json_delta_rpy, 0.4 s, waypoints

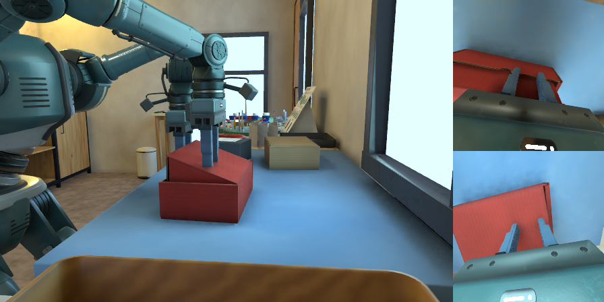R 518 -65 114, 1 0 -100, 0 -100 0, 40. L 426 47 86, 0 0 -100, 0 100 0, 36. Base. Camera 681 -736 250, -19 97 -17, 98 19 -1

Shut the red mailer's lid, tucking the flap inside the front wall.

{"right": {"position": {"x": -2.6, "y": -0.5, "z": -14.4}, "rotation": {"roll": 0.0, "pitch": 0.3, "yaw": 0.0}}, "left": {"position": {"x": -20.5, "y": 0.9, "z": 7.5}, "rotation": {"roll": 0.4, "pitch": 0.2, "yaw": 0.0}}, "base": {"forward": -0.1, "left": 0.0, "turn_left": 0.0}}
